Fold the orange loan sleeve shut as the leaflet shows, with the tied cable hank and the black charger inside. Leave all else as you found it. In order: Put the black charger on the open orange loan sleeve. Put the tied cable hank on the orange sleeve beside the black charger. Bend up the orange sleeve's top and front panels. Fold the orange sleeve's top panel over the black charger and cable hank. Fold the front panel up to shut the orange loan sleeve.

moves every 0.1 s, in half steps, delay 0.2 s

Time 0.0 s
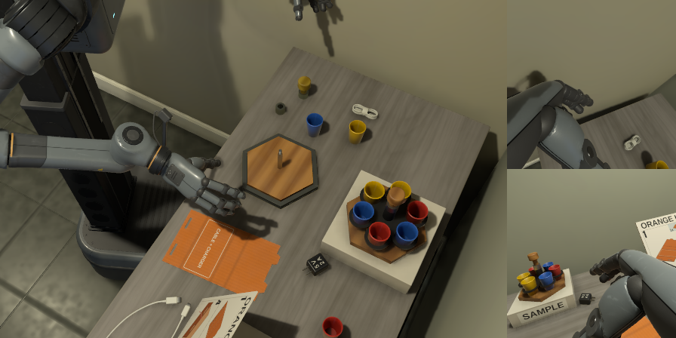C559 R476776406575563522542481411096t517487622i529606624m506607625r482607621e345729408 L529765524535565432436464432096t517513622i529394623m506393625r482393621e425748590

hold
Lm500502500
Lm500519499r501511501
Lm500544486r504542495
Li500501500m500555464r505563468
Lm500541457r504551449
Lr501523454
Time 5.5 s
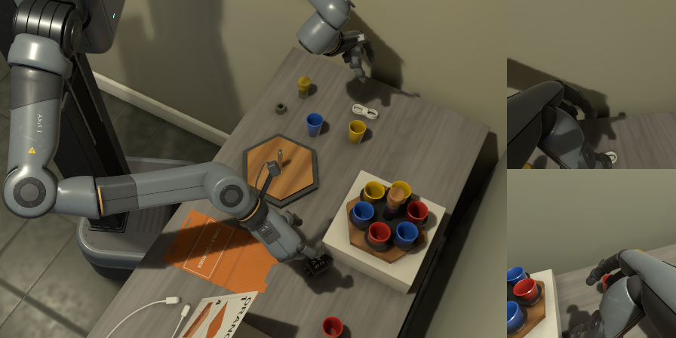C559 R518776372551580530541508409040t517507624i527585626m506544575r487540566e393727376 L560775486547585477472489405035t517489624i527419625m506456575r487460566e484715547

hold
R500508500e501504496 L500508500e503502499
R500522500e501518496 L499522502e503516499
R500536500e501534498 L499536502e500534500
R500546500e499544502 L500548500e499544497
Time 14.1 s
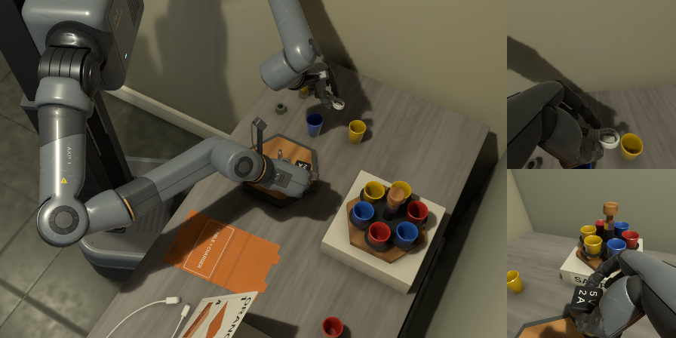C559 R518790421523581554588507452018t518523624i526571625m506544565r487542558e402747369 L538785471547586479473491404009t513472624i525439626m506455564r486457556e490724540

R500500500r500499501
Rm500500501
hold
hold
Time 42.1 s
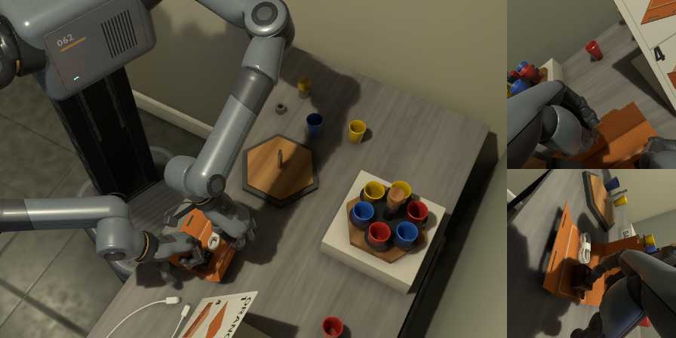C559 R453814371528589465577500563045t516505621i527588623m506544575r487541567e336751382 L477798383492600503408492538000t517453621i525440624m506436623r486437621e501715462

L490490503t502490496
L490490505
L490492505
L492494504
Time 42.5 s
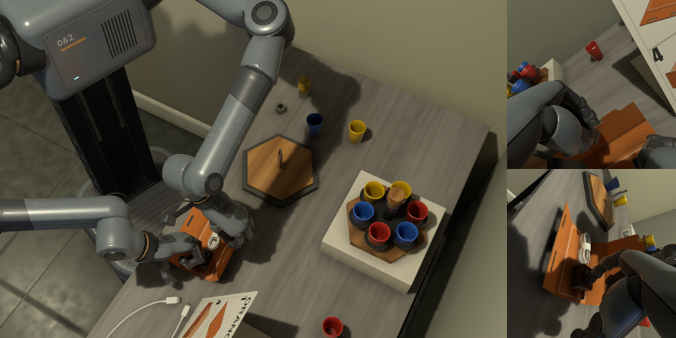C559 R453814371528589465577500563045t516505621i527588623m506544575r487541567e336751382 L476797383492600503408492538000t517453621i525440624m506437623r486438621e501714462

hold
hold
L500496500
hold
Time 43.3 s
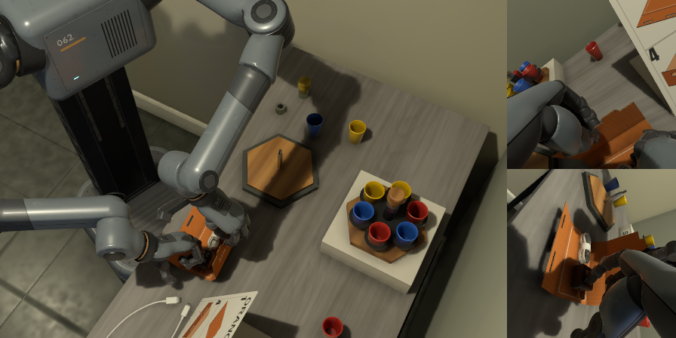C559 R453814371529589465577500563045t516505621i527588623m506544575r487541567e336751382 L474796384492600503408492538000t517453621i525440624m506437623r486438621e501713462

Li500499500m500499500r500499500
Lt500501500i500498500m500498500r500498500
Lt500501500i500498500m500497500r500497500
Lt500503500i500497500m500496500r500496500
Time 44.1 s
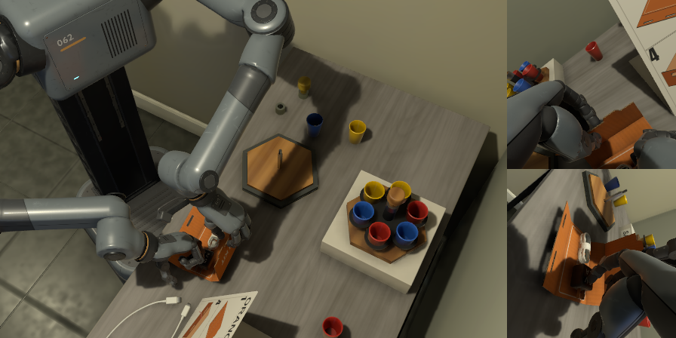C559 R453814371528589465577500563045t516505621i527588623m506544575r487541567e336751382 L474796384492600503408492538016t517463622i525432625m506429624r485431621e501713462

Lt500511500i500495500m500495500
Li500501500m500501500
Li500501500m500503500
Lm500504500
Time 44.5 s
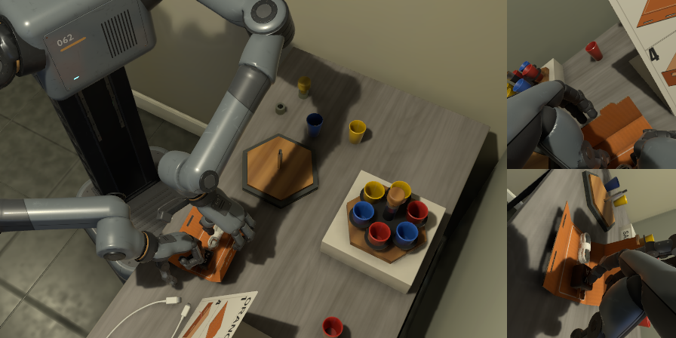C559 R453814371528589465577500563045t516505621i527588623m506544575r487541567e336751382 L474796384492600503408492538051t517485624i527419625m506416624r484418621e501713462

Lr500501500
Lr500502500
L503494499
L508482496
R497496503 L520478490
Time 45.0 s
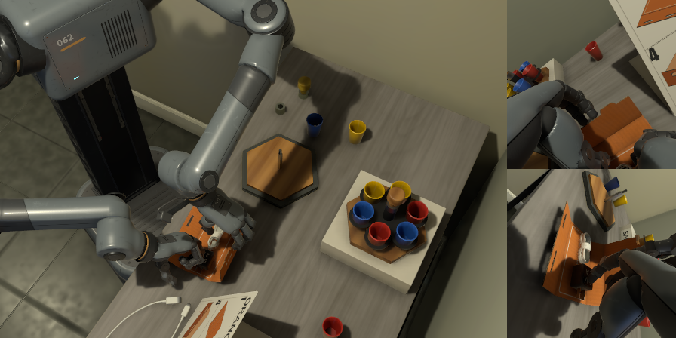C559 R453814371528589465577500563045t516505621i527588623m506544575r487541567e336751382 L474796384492600503408492538050t517486623i527420625m506420624r484419621e501713462

R494482506 L543484481500498500500
R483476517497502497500 L558494476499498497500
R464484536493502489500i500499500 L565502474499498497500
R449494552493502483500 L566510477499498497500
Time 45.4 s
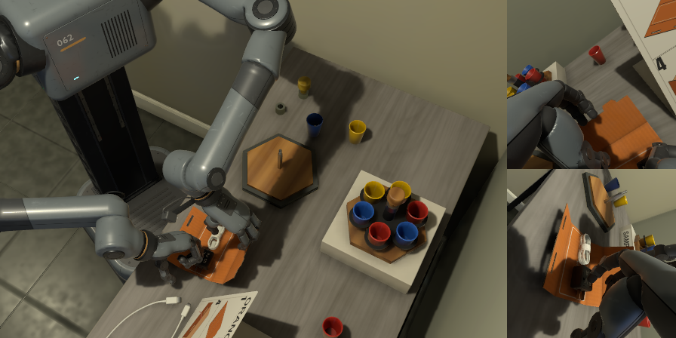C559 R452811372528589464578501563045t516505621i527589623m506544575r487541567e334750383 L481792381492600503408492537050t517486623i527420625m506420624r484420621e502712463

R444498556494502481500 L564518481499496496500
R446500555493502483500 L561528484
R449502554493502483500 L563532484499498497500
R459510543495502485500 L551526489499498497500
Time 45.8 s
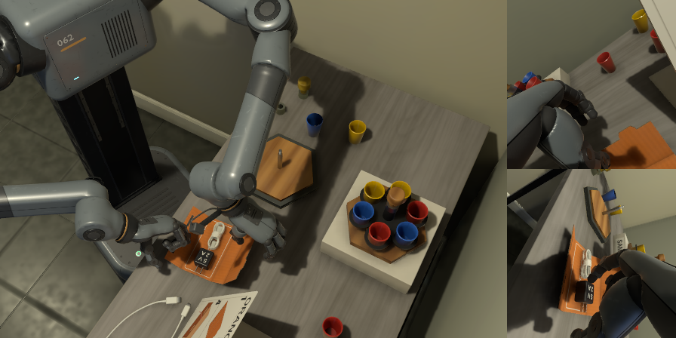C559 R443810381536584460578496562045t516505621i527588623m506544575r487541567e322751389 L493794377494600503407494536050t517486623i527420625m506420624r484420621e502714463

R477524523 L523512496
R492526510 L505502498
R499516502
hold
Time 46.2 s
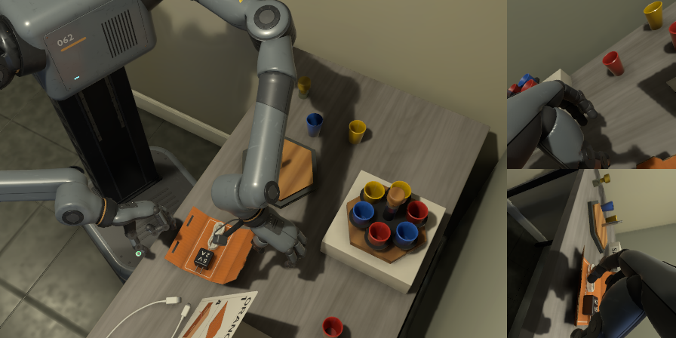C559 R435812390543579457578491561045t516505621i527588623m506544575r487541567e311753400 L503799374496600503406495535050t517486623i527420625m506420624r484420621e501718463

hold
hold
R497508503 L496518501
R495518502 L490536503
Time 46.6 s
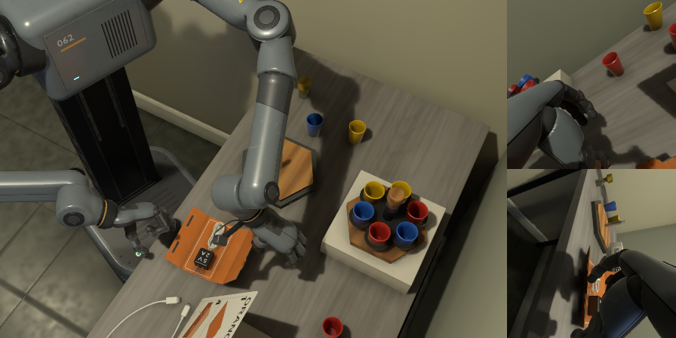C559 R435814390543579457578491562045t516505621i527588623m506544575r487541567e311755401 L503799374496600503406495535050t517486623i527420625m506420624r484420621e501718463

R497522501 L478528509501500503500
R503520499 L467506514502500505500
R507512498 L460492517504500508500
R510504497 L456486520505500508500
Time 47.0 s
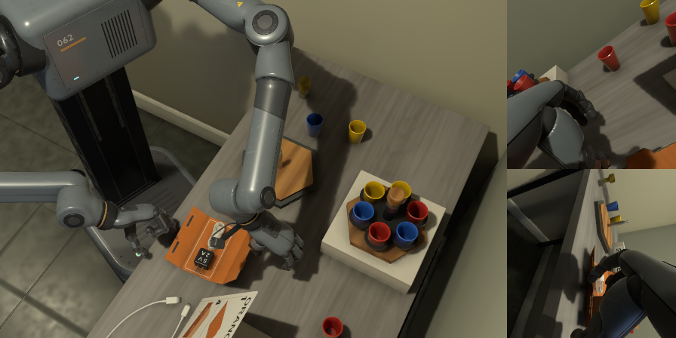C559 R434817390543579457578491562045t516505621i527588623m506544575r487541567e311756402 L500804375495600503406494535050t517486623i527420625m506420624r484420621e501720462

L454488522505502510500
L452494521507502511500
R500500500 L453500519508500513500
L453506519510500514500
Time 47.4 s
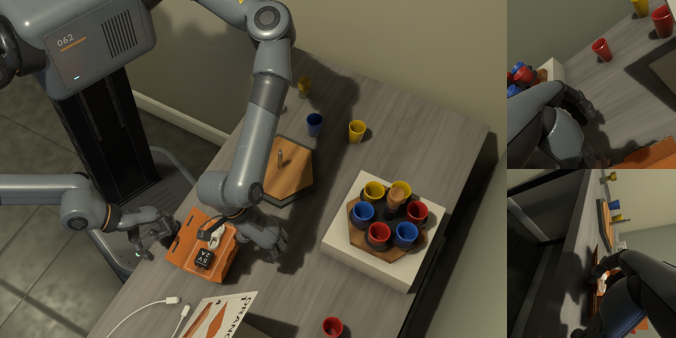C559 R436819390543579457578491562045t516505621i527588623m506544575r487541567e313757402 L491802379489599506407488535050t517486623i527420625m506420624r484420621e502718463

L455514520509502516500
L457520519509502516500
L460524517509502516500t499501500
L462530516509502516500
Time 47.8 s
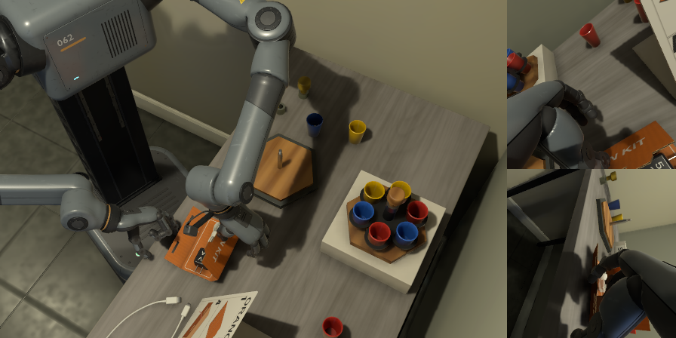C559 R436819390543579457578491562045t516505621i527588623m506544575r487541567e313757402 L480804384478597513410475534050t517486623i527420625m506420624r484420621e502720463

L466538513505504510500
L471540511501506503500
L478532509498508499500
L486520503499510497500t500500501
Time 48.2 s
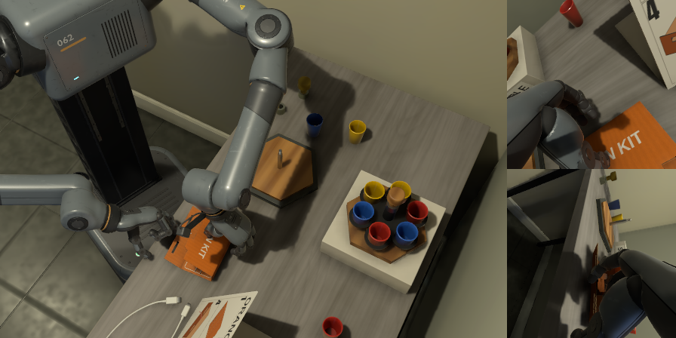C559 R436819390543579457578491562045t516505621i527588623m506544575r487541567e313757402 L472810387470594518413465534050t516487623i527420625m506420624r484420621e501724463

L496510501499506497500
hold
hold
Lt501498499
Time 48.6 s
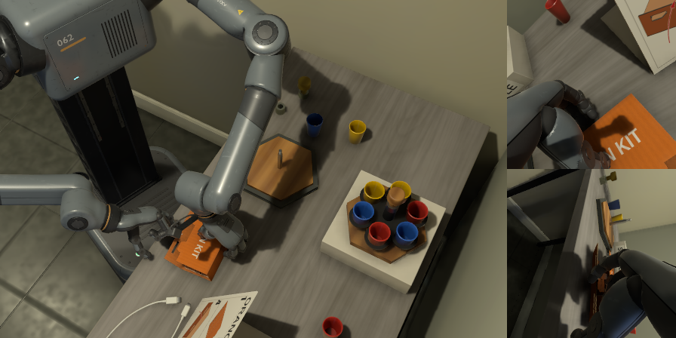C559 R436819390543579457578491562045t516505621i527588623m506544575r487541567e313757402 L469815388472594519415466540051t516488624i527420625m506420624r484420621e500726462

R500498500
R500486506 L503504499505502508500
R500476511 L503508499511502517500t500498500
R511474504 L503510499512502519500
R524480494 L503510497511502517500t500498500
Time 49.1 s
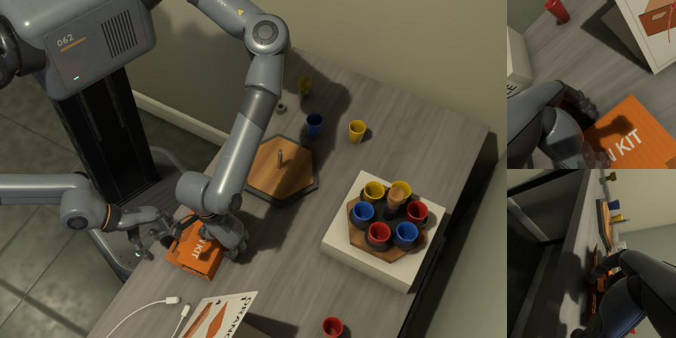C559 R436818390543579457578491562045t516505621i527588623m506544575r487541567e312757402 L469815388470593520415464540051t517487623i527420625m506420624r484420621e500727462

R532492488 L503506499507502511500
R530504487
R527506489 L500500500
R522504491 L500500500500500500500
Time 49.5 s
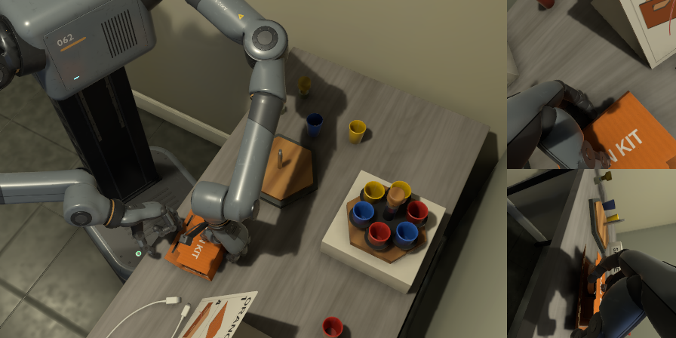C559 R440814389543579457578491561045t516505621i527588623m506544575r487541567e315758399 L469816388460587528421451537050t517487624i527420625m506420624r484420621e499731462

R517502493
R515500493
R515500493
R518498492
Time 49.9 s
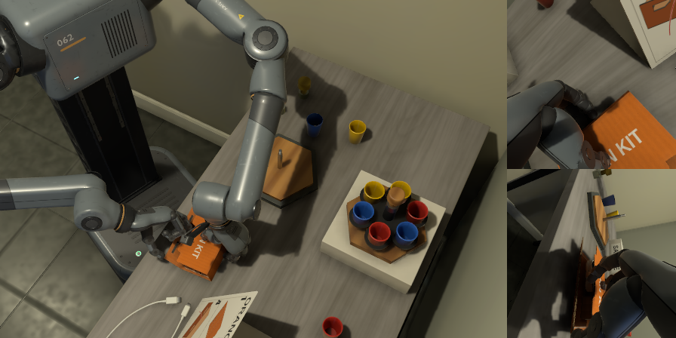C559 R445815387543579457578491561045t516505621i527588623m506544575r487541567e320760397 L469816388459587528421451537050t517486623i527420625m506420624r484420621e499731462

R518498492
R518498492 Lt500501500
hold
R505498498i500501500 Li500502500
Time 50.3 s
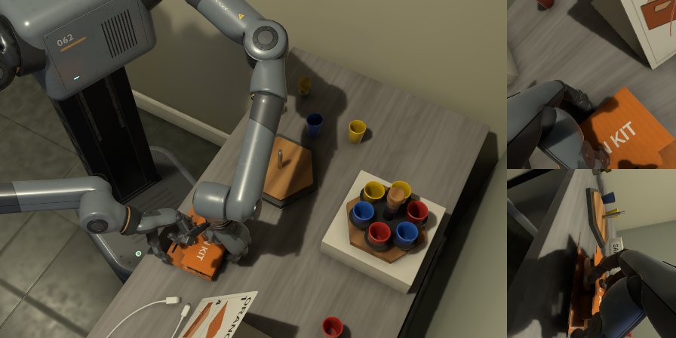C559 R448815386543579457578491562045t516505621i527588623m506544575r487541567e323761396 L470816387459587528421451537049t517485623i527419625m506420624r484420621e499731462

Lt500501501
Lt500502501i500503500
R498498499i500502500
R485496505 Li500504500m500502500
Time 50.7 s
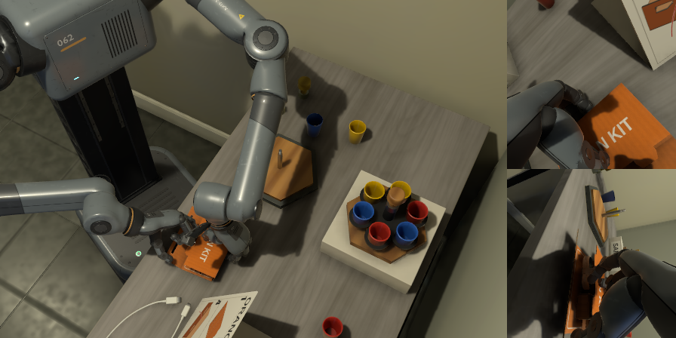C559 R449815385543579457578491562045t516505621i527587623m506544575r487541567e324761395 L470816387459587528421451537050t517485624i527418625m506419624r484420621e499731462

R470494513
R459492519 Lm500501500
R457494519i500499500
R460498517 Lm500499500
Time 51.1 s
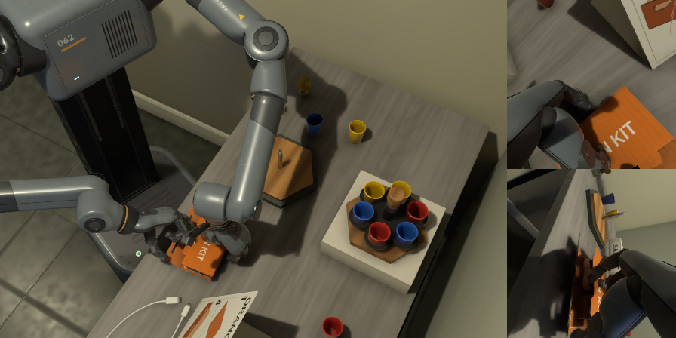C559 R445814387543579457578491562045t516505621i527589623m506544575r487541567e321760396 L470816387459587528421451537051t517488624i527421625m506421624r484420621e499731462

R462504516 Lt501499499
R467510514
R471518511
R480524503 Lt500498500
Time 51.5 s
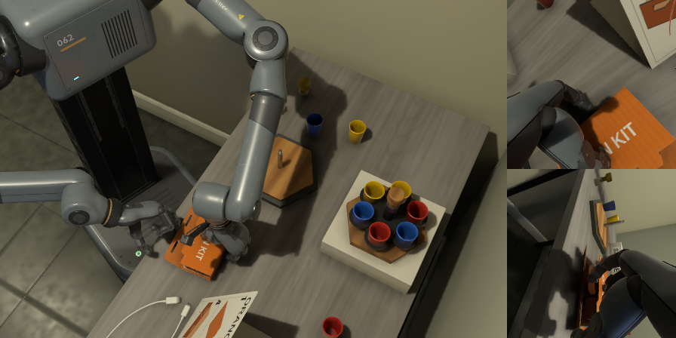C559 R437814391543579457578491561045t516505621i527588623m506544575r487541567e313756400 L469816387459587528421451537051t517488624i526421625m506420624r484420621e499731462

R489528496 Li500501500
R497520497
hold
hold
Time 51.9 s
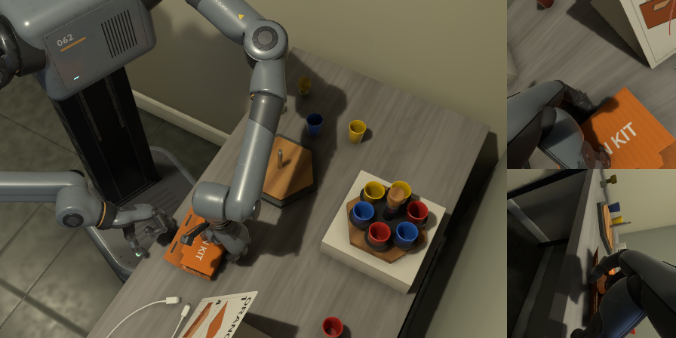C559 R433819391543579457578491562045t516505621i527588623m506544575r487541567e310756403 L469816387459587528421451537050t517487623i526421625m506420624r484420621e499731462

Lt500498500
R503500499 Li500500499
R510500495
R517496489
R521488489 L500500500502500501500
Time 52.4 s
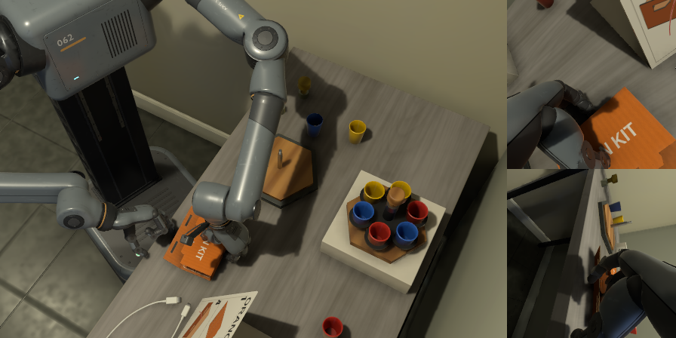C559 R433820391543579457578491562045t516505621i527588623m506544575r487541567e311756403 L469816388459587528421451537050t517487624i527421624m506420624r484420621e499731462

R520482490 Li500500501
R517486493e513504494
R515494493e512508496
R515498493 L502500501
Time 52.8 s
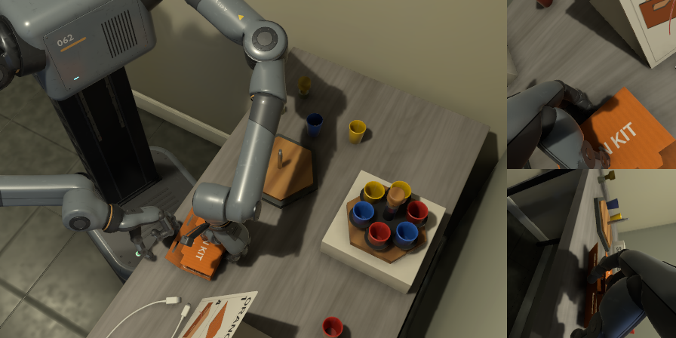C559 R438817389543579457578491562045t516505621i527588623m506544575r487541567e314757400 L469816387459587529421450537050t517486624i527420624m506420624r484420621e499731462

R513498494i500501500
R510498497
R508498496
hold
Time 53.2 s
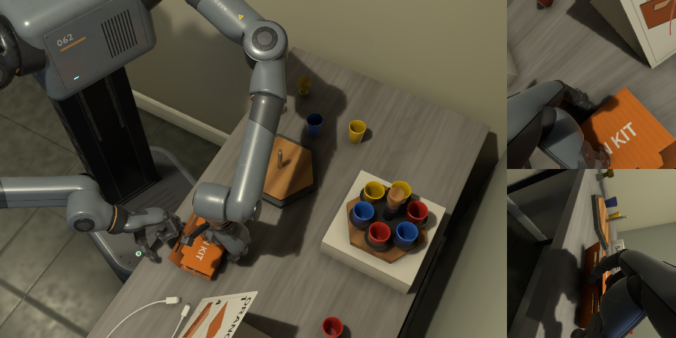C559 R440817387543579457578491562045t516505621i527588623m506544575r487541567e316758399 L469816387459587529421451537050t517486624i527420625m506420624r484420621e499731462

Lt500499500
hold
hold
R504502499 L500502500501500504500
R506502500i500500499 L500504500502500507500
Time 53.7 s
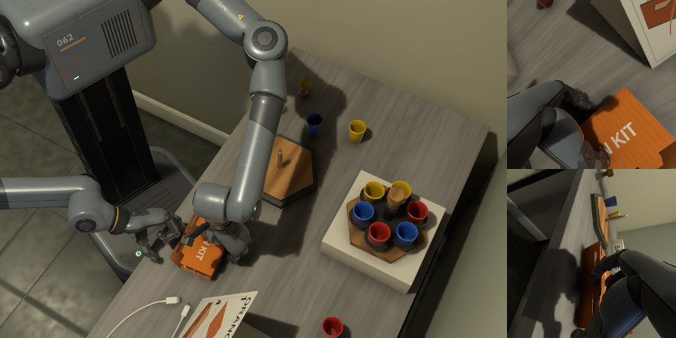C559 R441816387543579457578491562045t516505621i527588623m506544575r487541567e317758398 L470816387459587529421451537050t517486624i527420625m506420624r484420621e499731462

R507500498
R508498496 Li500501499
R510498495i500501500
R510500497
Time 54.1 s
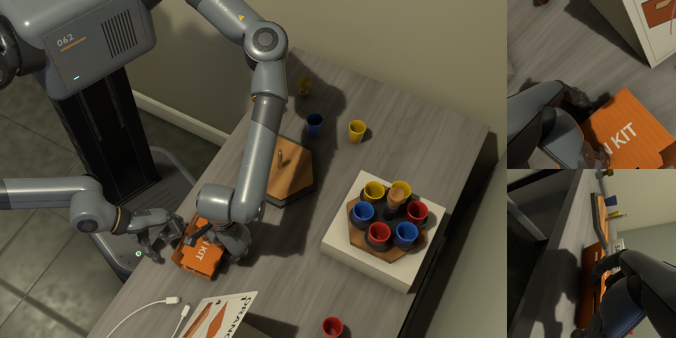C559 R442816387543579457578491562045t516505621i527588622m506544575r487541567e318759398 L470816387457585530423448536050t517486624i527420625m506420624r484420621e499732462

R505500498 Lt500499500
R503500499 L497502501499500497500t500500499
R503500499i500502501 L497502501498500495500t500500499i500502501
L497500501498500495500t500499500
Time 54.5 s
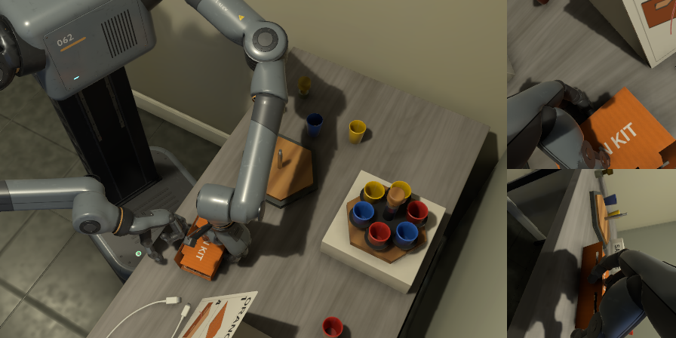C559 R443816386543579457578491562045t516505621i527588622m506544575r487541567e319759398 L470817387457585530423448536050t517486624i527420624m506420624r484420621e499732462

L497502501498500495500t500500501
R503500499 L497502501498502495500t500499501
R505500498 L497502501501500498500
Ri500502500 L500502500502500501500
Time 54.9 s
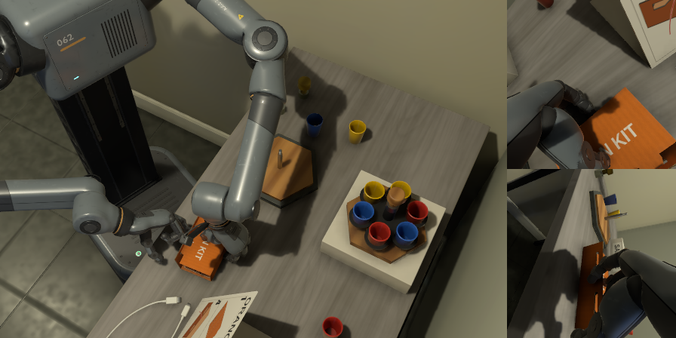C559 R444816386543579457578491562045t516505621i527588623m506544575r487541567e319759397 L469817388460588528421452538051t517487624i527420625m506420624r484420621e499731462

R503502497 L500502500501500503500
Ri500503500
R503500499498500499500
hold
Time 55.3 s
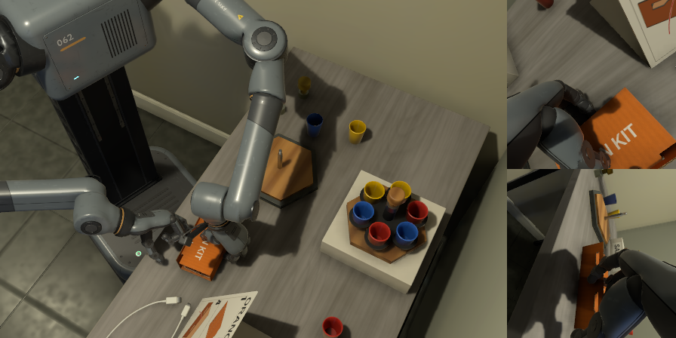C559 R444817386543579457578491562045t516505621i527588623m506544575r487541567e320760397 L469817388460587528421452537051t517487624i527420625m506420624r484420621e499731462

R500500500500500500500 Li500502499
hold
Ri500502499
Lt501498499i500502500
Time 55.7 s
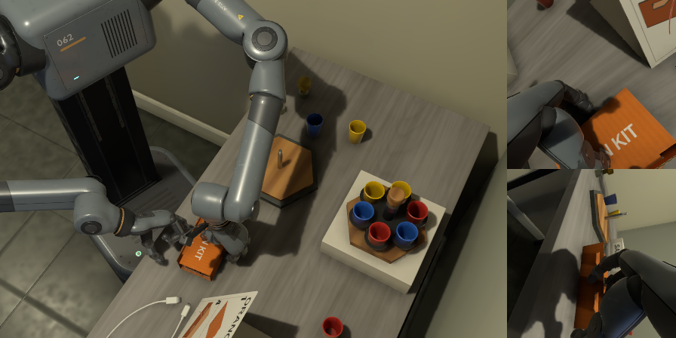C559 R444817386544579457578491562045t516505621i527588623m506544575r487541567e320760397 L469817388460587528421452537051t517487624i527420625m506420624r484420621e499731462

R503500499
R505502498
R505502498 L497500501t500498500
R508500496 L495500502t500498500i500503500
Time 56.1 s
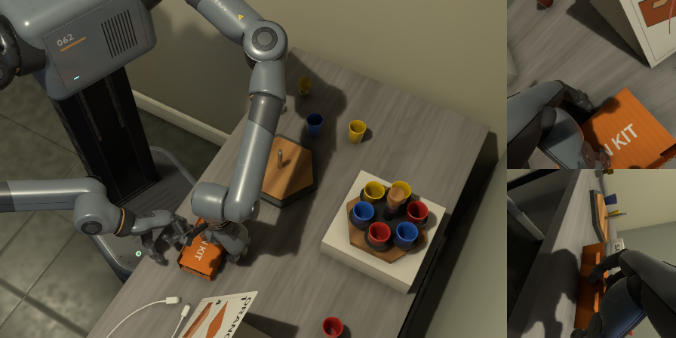C559 R444817386544579457578491562045t516505621i527589622m506544575r487541567e320760397 L469817388460587528421452537051t517487623i527420624m506420624r484420621e499731462

R508500495i500502501 L495502502
R508500495i500503501 L493502502m500501500
R503502497 L496502501m500502500
R499502497 L500502500t500500501i499506501
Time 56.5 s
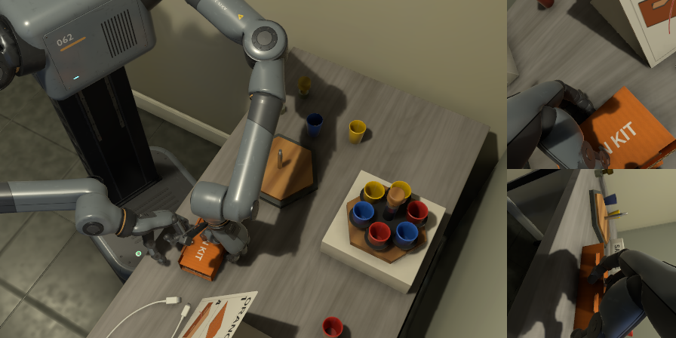C559 R445817386544579457578491562044t516505621i527587622m506544575r487541567e321760396 L469817388460587528420452537051t517485623i527418624m506419624r484420621e499731462

Ri500505500
Lm500502500
hold
Li500505499
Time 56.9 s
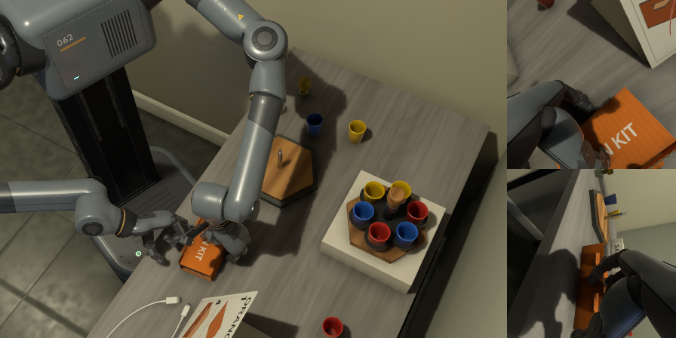C559 R445816386544579457578491562045t516505621i527588623m506544575r487541567e320759396 L469817387460587528421452537050t517486624i527420625m506420625r484420621e499731462

R500502500t500498502i500507502 L497502501t500502500i500502499m500498500r500497500
R492500504t500493502i501513501 L505496498t500509500i500496500m500491500r499492500
R482496508i501514501 L515488495t500517499i501488500m500485500r499487500
R474484512i501510499 L520470492t500517499i502484500m500486500r499487500
R472468513t501498500i500498500 L518454492t500509500
R473450511i499494500 L515438495i500495500
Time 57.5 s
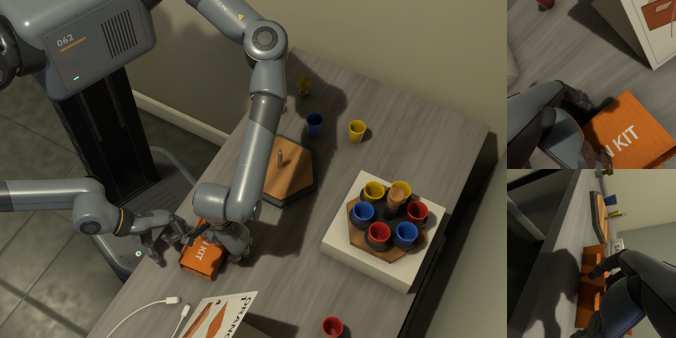C559 R443816386544579457578491562056t516499623i528600625m506544575r487541567e319759397 L471816387460587528421452537065t517494624i527415625m506412625r484412621e499730462

R473436511t500499500 L512428496t500499500i500499500
R473428511 L512422496
R473432511i500499500 L510426495
R483456507 L506452496
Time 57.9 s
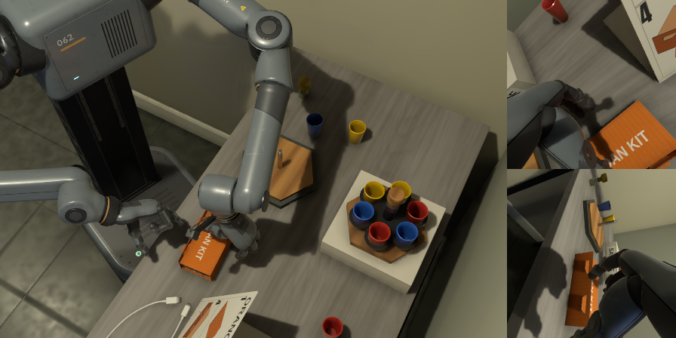C559 R437806389544579456578491562057t517497623i528596625m506544575r487541567e312751398 L474803386460587528421452537084t517503624i528403625m506404625r483404621e501724463

L503482499
hold
hold
hold
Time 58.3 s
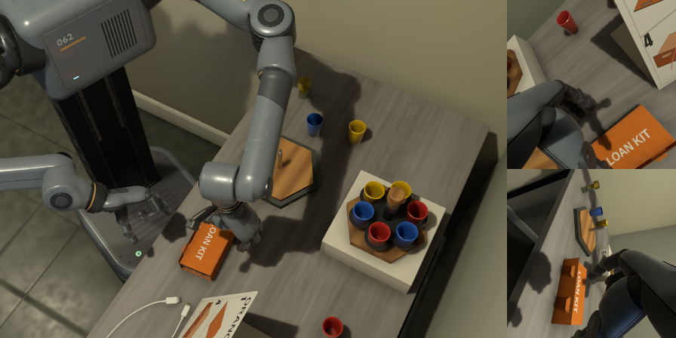C559 R433797391544579457578491562057t517496623i528596624m506544575r487541567e308742397 L475793385460587528421452537083t517503623i528403625m506404625r483404621e503719464

hold
hold
hold
hold
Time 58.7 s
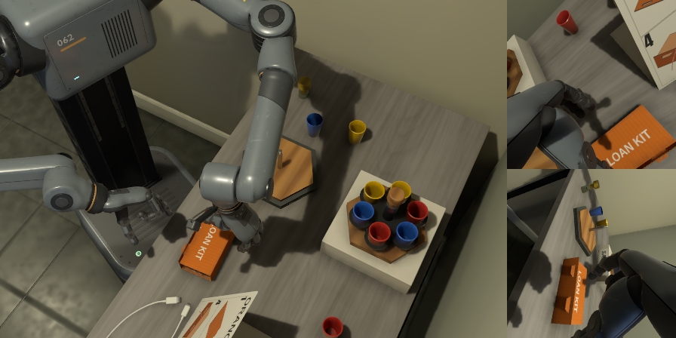C559 R434797390544579457578491562057t517496623i528596624m506544575r487541567e308742397 L475793385460587528421452537083t517503623i528403625m506404625r483404621e503719464

hold
hold
hold
hold
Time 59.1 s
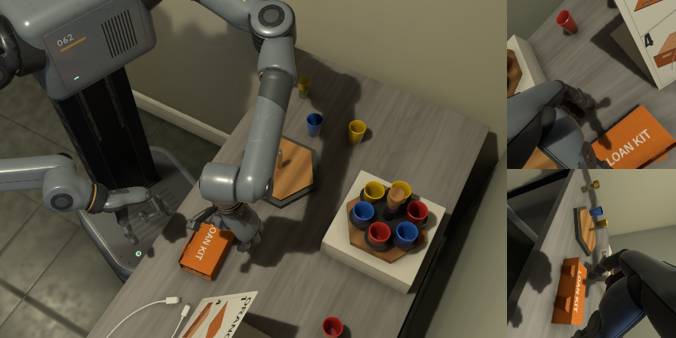C559 R434797390544579457578491562057t517496623i528596624m506544575r487541567e308742397 L475793385460587528421452537083t517503623i528403625m506404625r483404621e503719464

hold
hold
hold
hold
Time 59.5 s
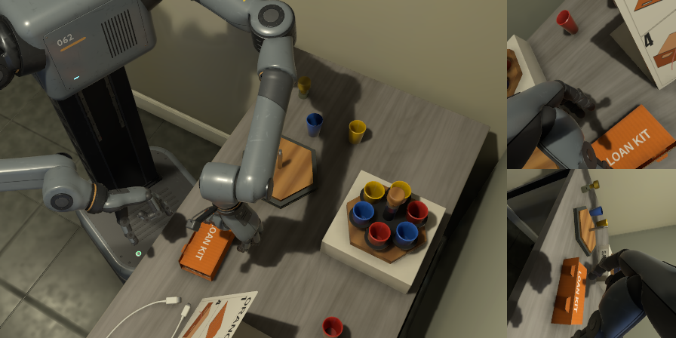C559 R434797390544579457578491562057t517496623i528596624m506544575r487541567e308742397 L475793385460587528421452537083t517503623i528403625m506404625r483404621e503719464

done
